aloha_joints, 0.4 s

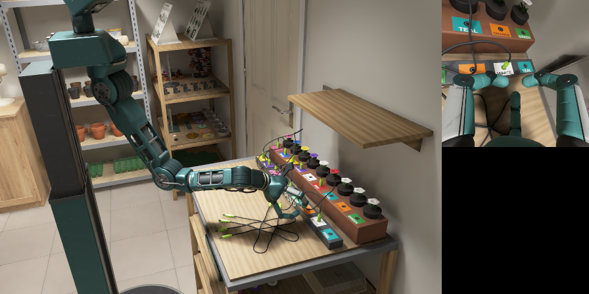R joints 37 23 81 48 -60 59, 616 -308 101, 66 -48 -57, -58 -81 1, 26, tips 0 -22 136, 19 11 136, -18 11 137. Torso joints 724. Base. Camera 115 -1185 808, 23 87 -43, 96 -28 -5
[0.639, 0.396, 1.409, 0.843, -1.054, 1.034, 0.18, 0.000, -0.022, 0.136, 0.019, 0.011, 0.136, -0.018, 0.011, 0.137, 0.724, 0.000, 0.000, 0.000]

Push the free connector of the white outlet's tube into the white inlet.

[0.639, 0.389, 1.425, 0.839, -1.060, 1.042, 0.18, 0.000, -0.022, 0.137, 0.019, 0.011, 0.136, -0.018, 0.011, 0.137, 0.724, 0.000, 0.000, 0.000]
